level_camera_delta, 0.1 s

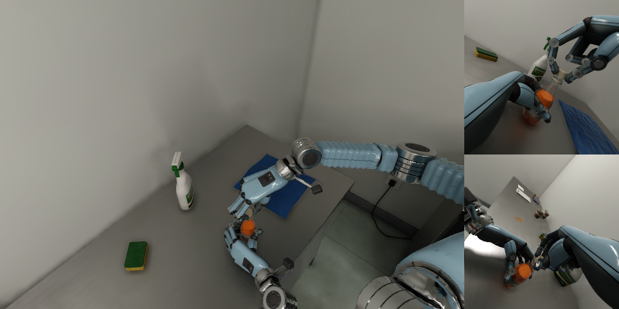R 27 723 472, -7 100 6, -92 -4 -40, 16, tips 17 72 127, 25 102 127, 7 107 127, -10 65 57, -22 63 51. L 31 817 472, 41 34 85, 89 4 -45, 48, tips 16 -58 128, 24 -122 128, 7 -123 127, -11 -122 122, -28 -120 106. Camera 873, -2 71 70, 100 3 0

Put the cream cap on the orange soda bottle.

R499503499493501497485t500509497i500497500m500492498r500500500l501500500 L500500499500500500485t499496500i500505500m500502500r500501500l500500500
